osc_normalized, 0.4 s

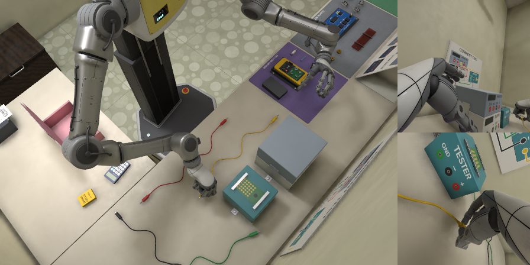R 525 -395 39, 3 -45 -89, 100 2 3, 0, tips 18 41 122, 20 63 123, 7 49 67, -11 47 60. L 652 156 167, -10 -95 -30, -68 29 -67, 104, tips 9 10 133, 25 -112 135, 6 -113 135, -11 -113 131. Camera 758 -590 1234, -30 30 -91, 81 59 -7

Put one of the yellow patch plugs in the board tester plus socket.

[-0.051, 0.177, 0.097, -0.001, 0.007, 0.611, 0.99, 0.010, 0.043, -0.023, 0.010, -0.040, -0.031, 0.000, 0.000, 0.008, 0.000, 0.000, 0.000, -0.004, 0.000, 0.003, 0.000, 0.000, 0.000, -1.00, 0.000, 0.000, 0.000, 0.000, 0.000, 0.000, 0.000, 0.000, 0.000, 0.000, 0.000, 0.000]
